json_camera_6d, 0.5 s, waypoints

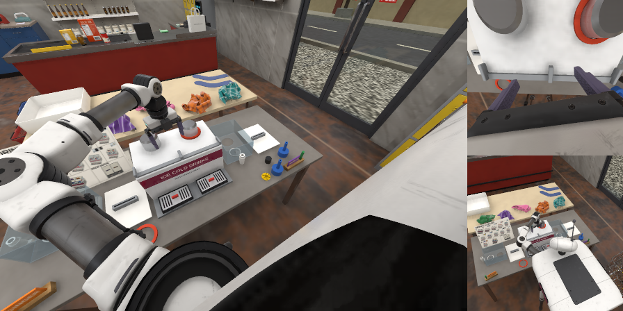R -272 -71 660, -1 65 76, 70 -53 47, 110. Base. Camera 741, 0 -67 -74
{"arm": {"position": [-0.272, -0.071, 0.660], "rotation": [-0.714, -0.535, 0.451, 0.700, -0.535, 0.474], "gripper": 0.110}, "base": [0.000, 0.000, 0.000]}

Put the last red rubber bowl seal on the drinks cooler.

{"arm": {"position": [-0.333, 0.091, 0.595], "rotation": [-0.714, -0.527, 0.461, 0.700, -0.526, 0.483], "gripper": 0.110}, "base": [0.000, 0.000, 0.000]}
